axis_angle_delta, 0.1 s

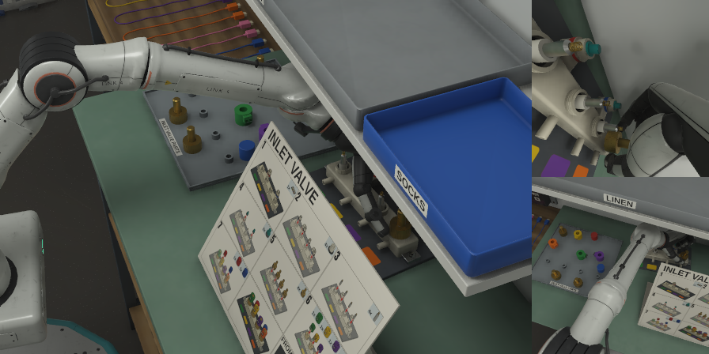R 838 -158 62, 4 -72 -70, 100 4 1, 27, tips 20 32 177, 22 99 178, 9 62 97, -14 58 85, -31 57 77. Base. Camera 407 -1131 1130, 14 72 -68, 98 -22 -3

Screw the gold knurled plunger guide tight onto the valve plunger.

position: -0.2 0.0 -0.1; rotation: -0.36 -0.08 0.93 10.3; gripper: 2.5; thumb: 0.1 0.2 0.0; index: 0.0 0.0 0.0; middle: -0.1 -0.1 0.7; ring: 0.0 -0.3 0.5; little: 0.1 -0.2 0.6
base: 0.0 0.0 0.0
